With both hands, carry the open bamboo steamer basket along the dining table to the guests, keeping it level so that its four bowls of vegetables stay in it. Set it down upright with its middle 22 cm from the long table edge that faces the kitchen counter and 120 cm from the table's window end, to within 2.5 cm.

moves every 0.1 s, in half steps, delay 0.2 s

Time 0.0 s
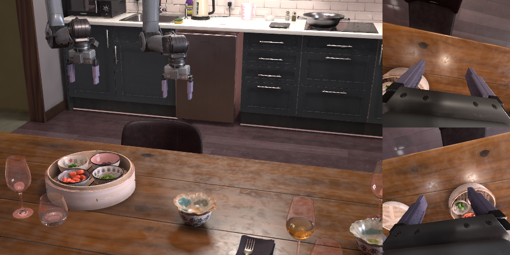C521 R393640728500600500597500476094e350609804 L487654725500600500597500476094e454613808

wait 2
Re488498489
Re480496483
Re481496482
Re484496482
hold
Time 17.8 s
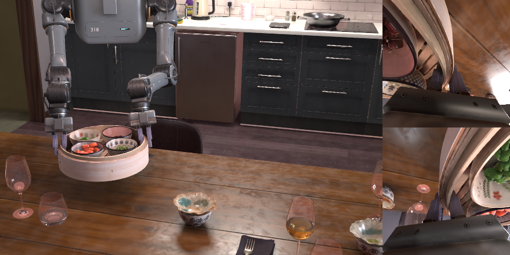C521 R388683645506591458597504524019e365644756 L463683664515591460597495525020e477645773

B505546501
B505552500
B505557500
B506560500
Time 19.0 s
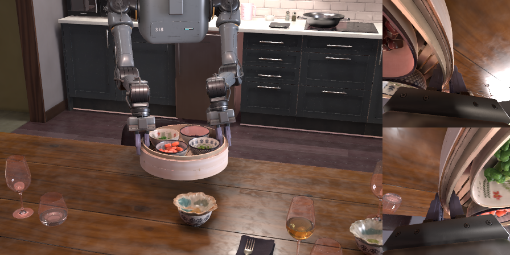C521 R466683649506591458597504524019e444644759 L541683667515591460597495525020e556645777

B506557500
R499494496501500496500 B505552501
B505546501
B504539500
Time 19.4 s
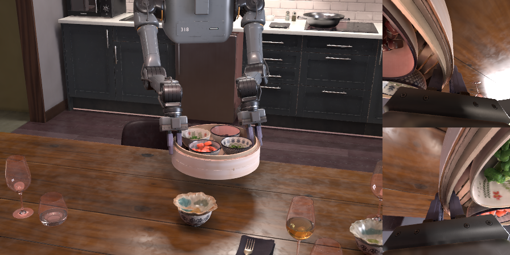C521 R493683650507591458597504524019e470644760 L568683669515591460597495525020e582645778

B503532500
B502525500
B502517500
B501508500
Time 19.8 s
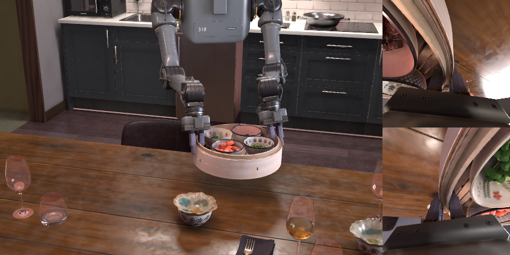C521 R512683651507591458597504524019e485644761 L586683670515591460597495525020e597645779

hold
hold
hold
hold
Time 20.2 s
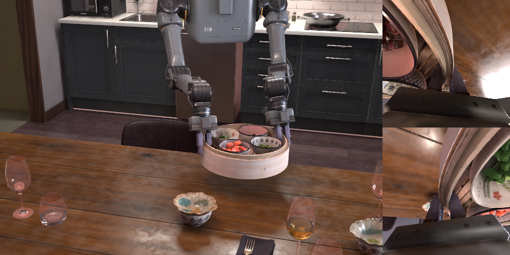C521 R513683651507591458597504524019e487644761 L588683670515591460597495525020e599645779

hold
hold
hold
hold
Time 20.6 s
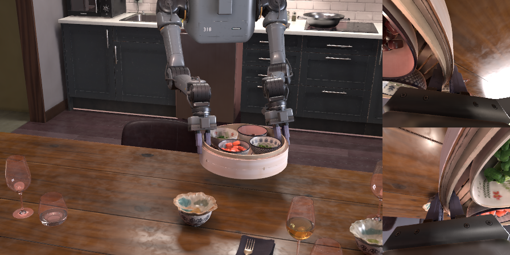C521 R513683651507591458597504524019e487644761 L588683670515591460597495525020e599645779

hold
R515500499499500498500 L515498499500500500500
R528506501 L528506501
R542520501 L541520503
